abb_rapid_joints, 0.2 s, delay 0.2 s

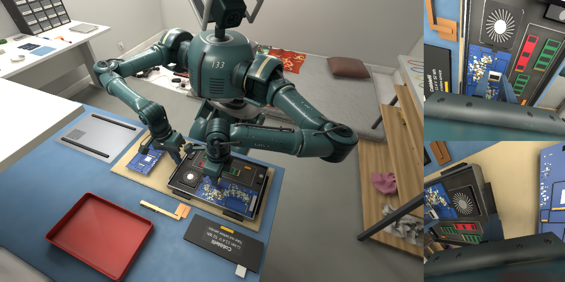R joints 90 12 -92 96 -83 70 -111, 393 86 35, -8 32 -94, 23 -92 -33, 0. L joints 90 63 -86 122 92 -94 -17, 381 251 58, 1 1 -100, -97 -24 -1, 25. Torso joints 248. Base. Camera 689 463 637, -55 -41 -73, -61 80 0
T_ROB_R: MoveAbsJ [90.4,12.3,-92.4,96.3,-83.2,69.6,-111.5], vmax, fine, tool0;
T_ROB_R: g_MoveTo 0.0;
T_ROB_L: MoveAbsJ [90.4,63.2,-85.9,122.0,92.0,-93.8,-17.1], vmax, fine, tool0;
T_ROB_L: g_MoveTo 24.7;
Set_torso [247.9];
Set_base [0.0,0.0,0.0];

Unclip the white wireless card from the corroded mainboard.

T_ROB_R: MoveAbsJ [90.0,11.8,-92.3,96.2,-83.3,68.7,-111.4], vmax, fine, tool0;
T_ROB_R: g_MoveTo 0.3;
T_ROB_L: MoveAbsJ [88.8,80.9,-84.4,134.6,93.2,-93.4,-22.2], vmax, fine, tool0;
T_ROB_L: g_MoveTo 0.0;
